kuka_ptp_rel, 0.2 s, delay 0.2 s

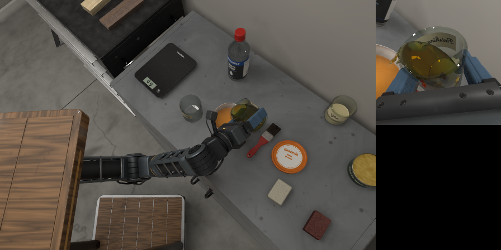R joints 65 29 25 112 36 -79 90, 505 -633 155, 68 -68 -27, -25 -56 79, 79. Torso joints 339. Camera 178 -544 932, 36 13 -92, 1 -99 -14

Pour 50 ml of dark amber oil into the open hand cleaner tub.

PTP_REL {A1 -0.06, A2 -0.58, A3 -0.29, A4 0.44, A5 -0.02, A6 1.56, A7 -2.29}
GRIP(69.3)
